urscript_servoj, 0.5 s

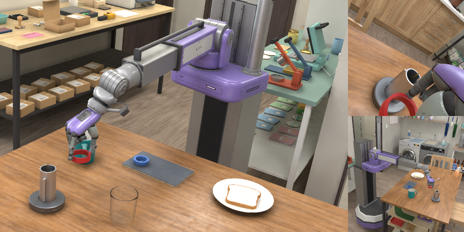R joints -11 87 216 -16 -55 27, 842 131 147, -2 -1 -100, 98 -19 -2, 28, tips 16 13 122, 15 81 123, 7 32 70, -8 29 65, -17 31 57. Torso joints 631. Base. Camera 1748 1119 868, -74 -54 -39, -63 77 12
servoj([-0.1988, 1.5265, 0.216, -0.2828, -0.9522, 0.4787])
rq_move(178)
set_thumb([0.016, 0.013, 0.122])
set_index([0.015, 0.081, 0.123])
set_middle([0.007, 0.032, 0.070])
set_ring([-0.008, 0.029, 0.065])
set_little([-0.017, 0.031, 0.057])
set_torso([0.631])
set_base([0.000, 0.000, 0.0000])

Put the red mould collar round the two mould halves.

servoj([-0.1206, 1.5441, 0.304, -0.1053, -0.9075, 0.1673])
rq_move(219)
set_thumb([0.016, 0.029, 0.119])
set_index([0.017, 0.063, 0.121])
set_ring([-0.008, 0.029, 0.064])
set_little([-0.016, 0.031, 0.057])
